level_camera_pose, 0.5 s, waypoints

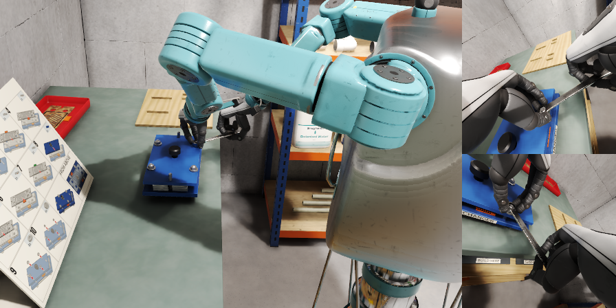R 31 592 1141, 0 100 0, -83 0 56, 0, tips 17 40 106, 20 52 108, 7 44 67. L -63 565 1078, 13 97 19, 58 8 -81, 15, tips 15 -31 124, 24 -61 125, 6 -62 126. Base. Camera 635, 2 49 87, 100 -5 0
R508648535500600500417500556000t500500500i500500500m500500500 L484641520513597519558508419015t500500500i500500500m500500500 B500500500

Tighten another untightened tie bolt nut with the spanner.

Rt501505499i500496498 L484641519513597519558508419011t500498500i500501499m500501499
